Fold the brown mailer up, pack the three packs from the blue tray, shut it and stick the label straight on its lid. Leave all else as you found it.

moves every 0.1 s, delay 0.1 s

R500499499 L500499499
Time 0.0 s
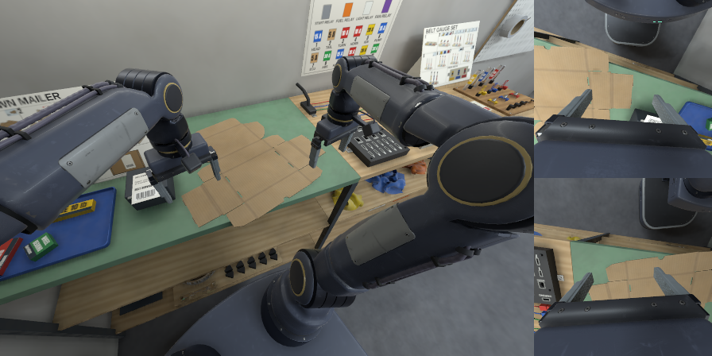C550 R548601355500600500417500444110e558533278 L459595322500600500417500444110e441533245 E466550

R500497499 L500497498
R500491498e500492500 L500492498e500492500
R499484498e500483499 L499484498e500483500
R499477498e500478500 L499477499e500478500
R500473499e500478500 L500473499e500478500
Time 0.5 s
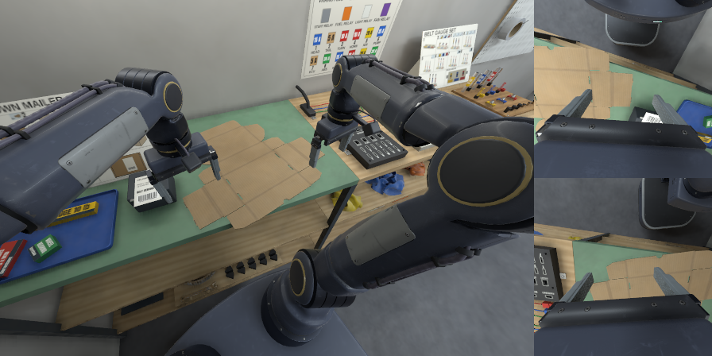C550 R548601355500600500417500444110e558534278 L459594321500600500417500444110e441534245 E466550

R500473499e500479499 L500474499e500479500
R500476499e500479500 L500476499e500478500
R500478498e500479500 L500478498e500479499
R500479498e500479500 L500479498e500479499
R500477498e500478500 L499477498e500478500
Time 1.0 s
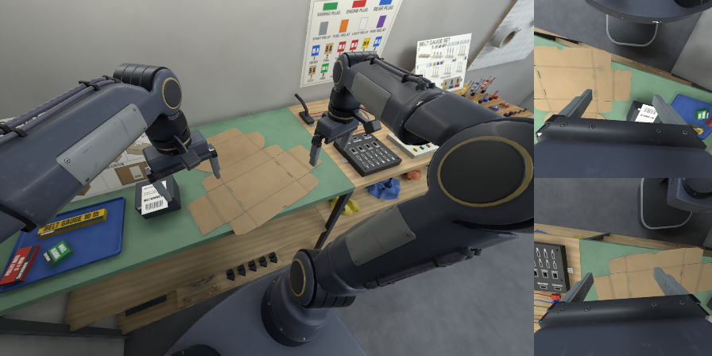C550 R548599355500600500417500444110e558534278 L460593321500600500417500444110e441534245 E466550

R500478499e500478500 L499479499e500478500
R500479499e500478500 L500479499e500478500
R499484499e500479501 L500484498e500479500
R499490498e500485500 L500490498e499485500
hold
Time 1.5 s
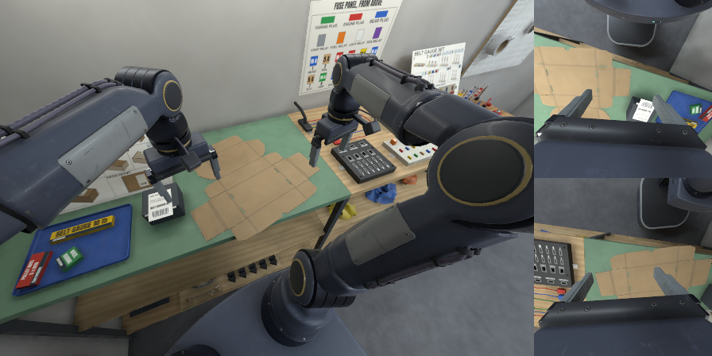C550 R548601355500600500417500444110e558534278 L459594321500600500417500444110e441534245 E466550

hold
R500499499
hold
hold
B499495495
B497482483
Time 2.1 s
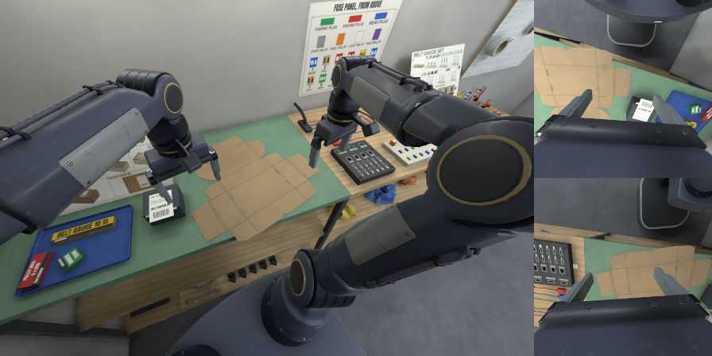C550 R548601355500600500417500444110e558533278 L459595321500600500417500444110e440533245 E466550

B494467470
L505500501 B492458462
B492460463
B495471474
B498487488
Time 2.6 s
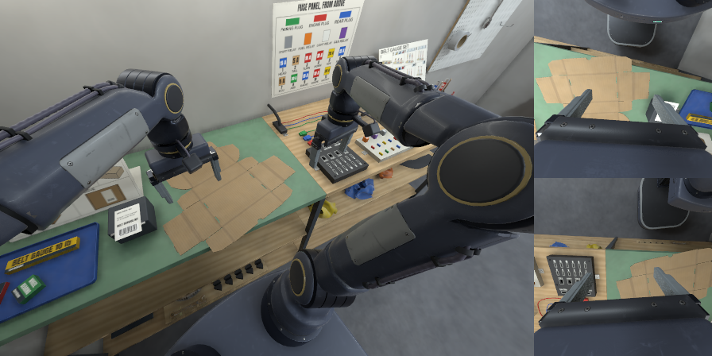C550 R548602355500600500417500444110e557533277 L459595321500600499417499444110e439533245 E466550

hold
hold
hold
hold
hold
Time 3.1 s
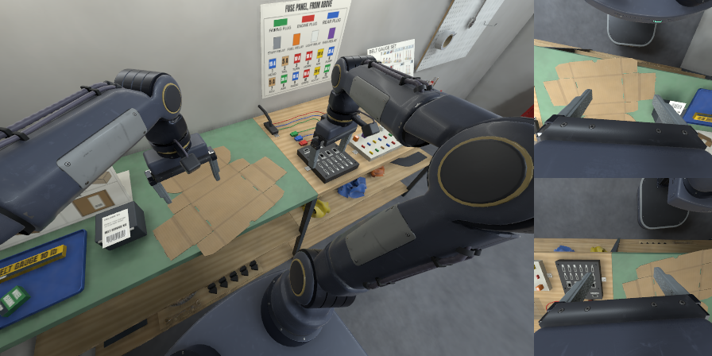C550 R548601355500600500417500444110e558533278 L459595322500600500417500444110e441533246 E466550

hold
hold
E510503
E535509
E565516
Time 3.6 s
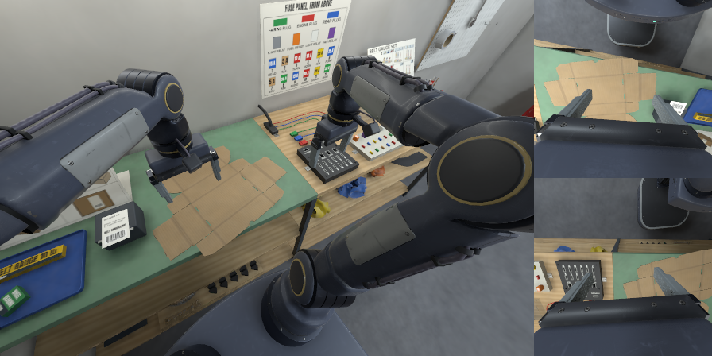C550 R549601355500600500417500444110e558533278 L460595322500600500417500444110e441533246 E466550

E586521
E586521
E565516
hold
hold
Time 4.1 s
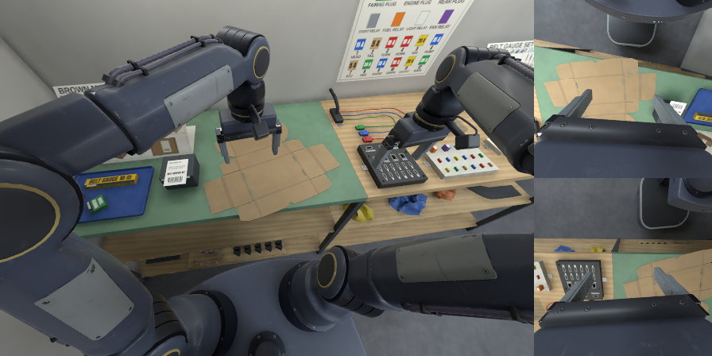C555 R591599331500600500402500479110e572531256 L497593333500600500402500479110e451531269 E488555

hold
hold
hold
hold
R492508517500499500460 L488513512500499500460
R484517536500498500460 L477527525500497500460
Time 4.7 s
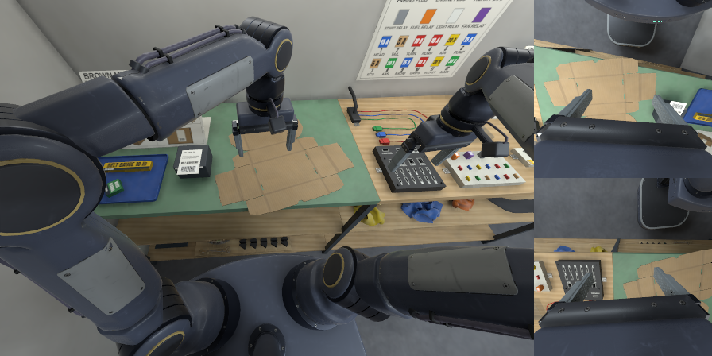C556 R596599327500600500401500484110e573531253 L502593334500600500401500484110e453531273 E491556

R479522546500497500460 L472534532500496500460
R479521546 L471534531500497500500
R480520544501498500460 L472533529501497500460
R480520544501497500460 L471533530501497500460
R479521544501497500460 L471533531501497500460
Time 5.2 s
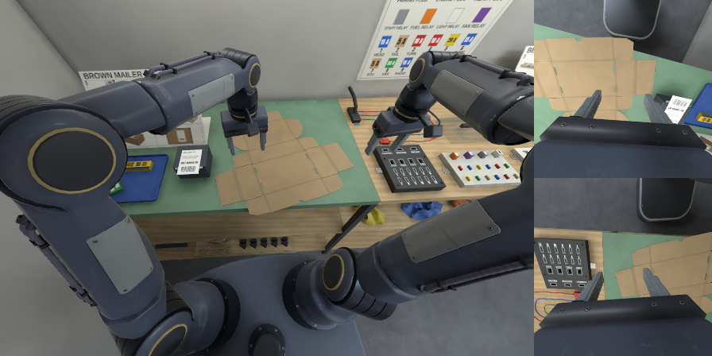C556 R586611351500600499402500480064e579533273 L487611350500600499402500478070e452535281 E491556

R480520544501497500460 L472533530501497500460
R480520545501497500460 L473535529501496500460
R480520544501498500472 L475537527500496500466
R480522544501498500500 L476540525500497500500
R481523543500497500500 L478541523501497500500
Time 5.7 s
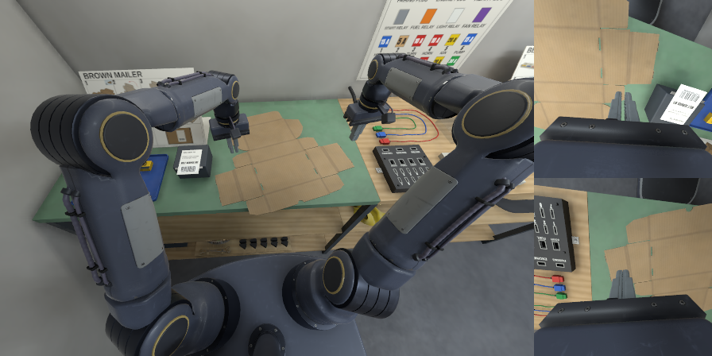C556 R576622375500600500403500475000e581541297 L474630366500600499404499472000e451543295 E491556

R481525541500497500500 L480541522501497499500
R481528541501497500500 L481541520501497499500
R483530538 L488525512501498500500
R484533538501498499500 L495509503
R484533536501497499500
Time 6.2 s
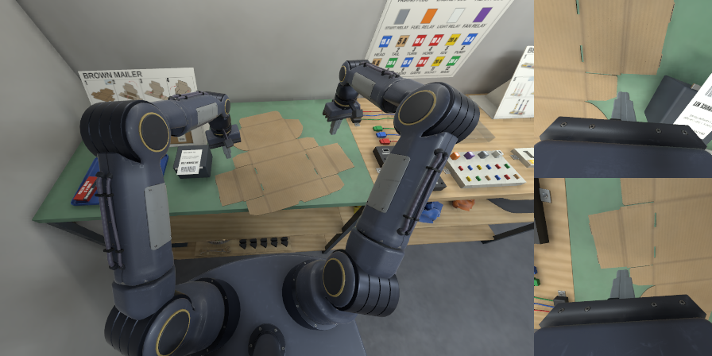C556 R567637396500600499404499471000e576556319 L465649375500600500405500468000e450553306 E491556

R484532534501497500500
R491520520
R497508507
hold
hold
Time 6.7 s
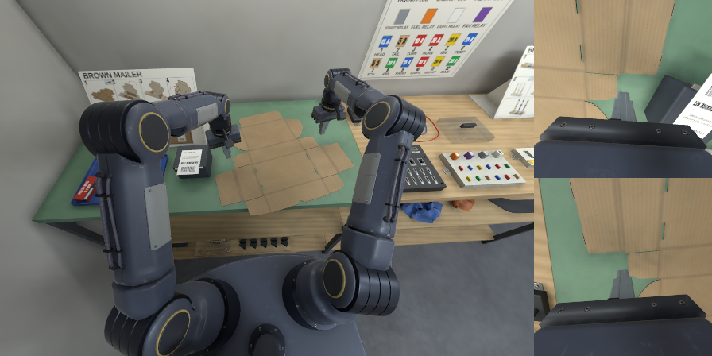C556 R562648408500600500405500468000e570570332 L465648375500600500405500468000e450553306 E491556

hold
hold
R499498498
R499497498
hold
L499499499
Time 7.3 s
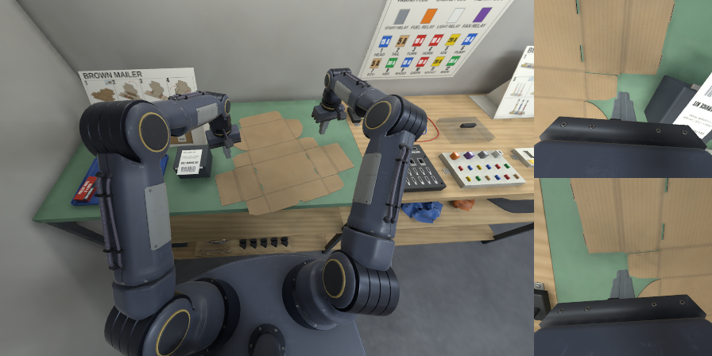C556 R562648408500600500405500468000e570570332 L465648375500600500405500468000e450553306 E491556

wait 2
R502522499 L499522498
R504542499 L498541498
R504540499 L498539498
R500520499 L500520499
R494506496 L504506499
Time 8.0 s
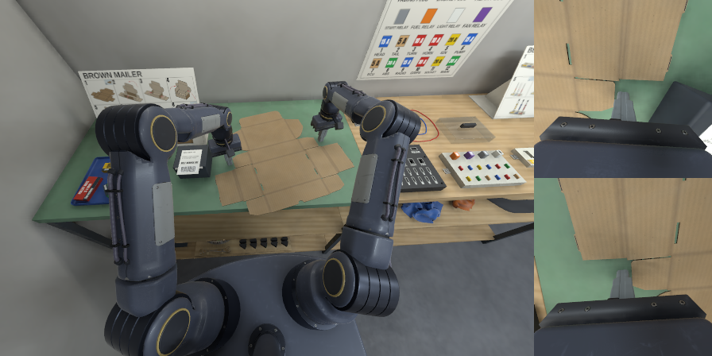C556 R563661408500600500405500468000e571575334 L465661374500600500405500468000e450558310 E491556

R490501495 L508500501
R489492495 L510492502
R491482496 L506481502
R490474496e499491496 L507473501
R486474495 L512474502
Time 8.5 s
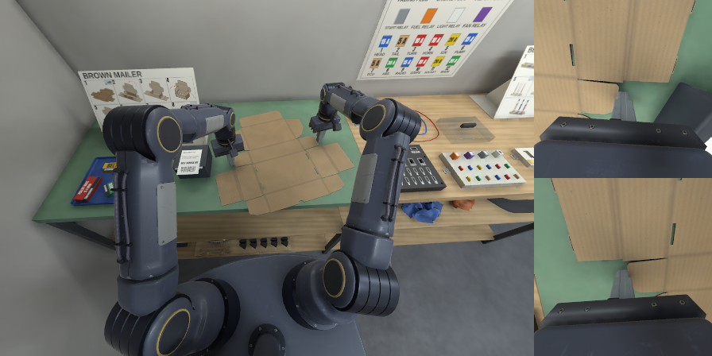C556 R561659407501600500405501468000e570572333 L467659375499600500405499467000e452558310 E491556

R483477494 L516477504
R480481493 L519480505
R477484492 L521483506
R474488491 L523488507
R472494490 L525494508
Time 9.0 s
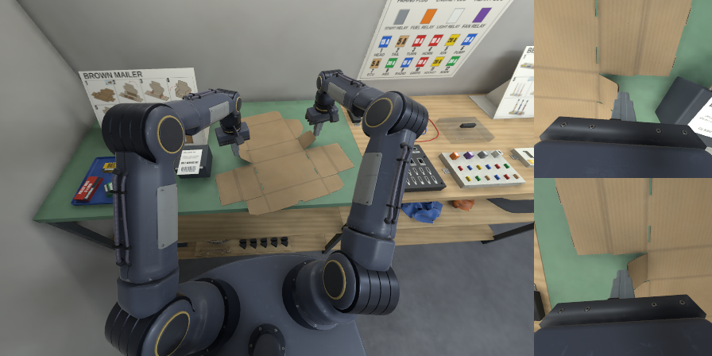C556 R554647405501600501405501468000e568566331 L474647378499600500406499467000e455556309 E491556

R473500491 L526501508
R476503491 L525507507
R476507491500500500500 L524508506
R478511491 L521511506
R480514492 L519514505
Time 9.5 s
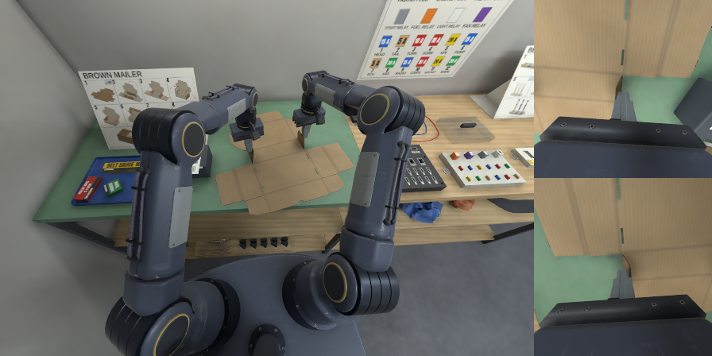C556 R541647400500600500405500468000e563563329 L487647382500600500405500468000e462561312 E491556

R483517493 L517517505
R485519494 L515519504
R488521495 L511521503
R492521496 L507522502
R496513497 L503514500
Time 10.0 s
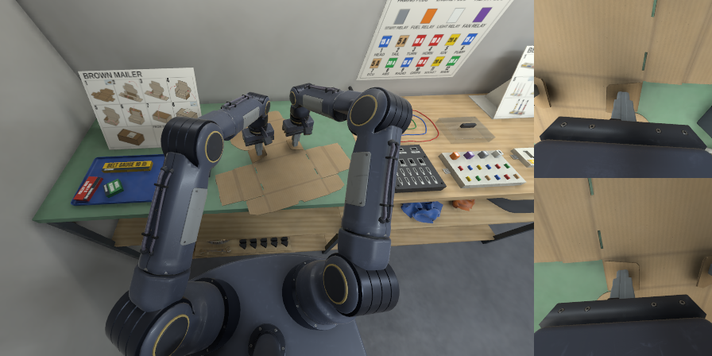C556 R532657398500600500405500468000e559565331 L495657385500600500405500468000e468570316 E491556

R499502497 L500501498
R503484495 L497483494
R511466491 L494465486
R523462484 L489462472
R534476476 L486476459
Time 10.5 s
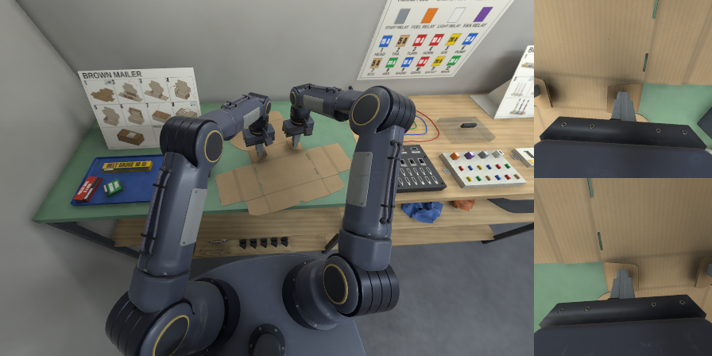C556 R534653396500600500405500468000e560562328 L495653382500600500405500468000e468566313 E491556

R540490472 L484490453
R543498469 L483498449
R543501468 L483502448
R543501469 L483502448
R543501470e523490476 L483502449
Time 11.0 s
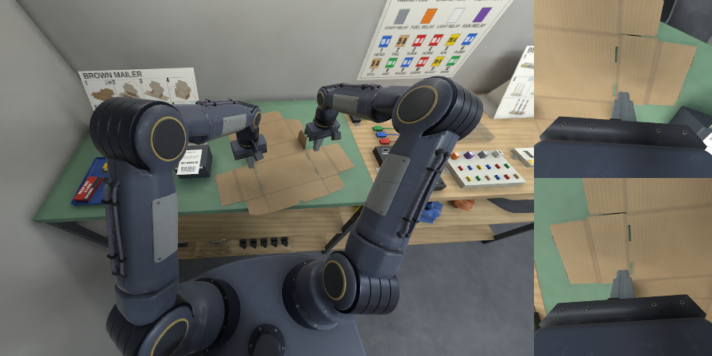C556 R554647382500600500405500468000e573551315 L487647359500600501405500468000e459546298 E491556

R543503468 L483503448
R540506467 L486507449
R536512467 L489512451
R529523470 L495524458
R519532475 L500532468
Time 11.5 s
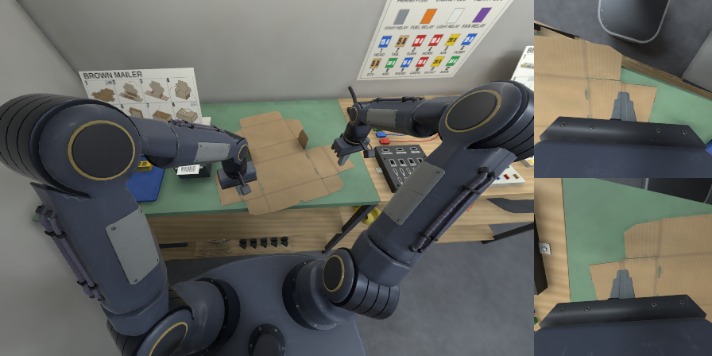C556 R576651366500600500405500468000e583546303 L480651333500600501405500468000e453536285 E491556

R509528485 L501528482499500500500
R501517494 L501517494
R491506495 L507507501
R484500494 L514500504
R484492494 L514492504
